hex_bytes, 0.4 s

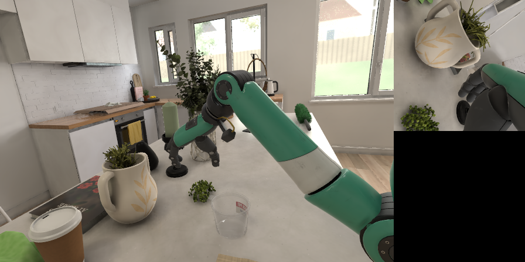R -23 245 582, 10 88 46, -97 -1 23, 95, tips 21 0 153, 30 115 154, 6 116 155. Camera 357, -2 25 97, 100 8 0

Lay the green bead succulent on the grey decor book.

89C7A786580B80780F342800800800800800800800800800
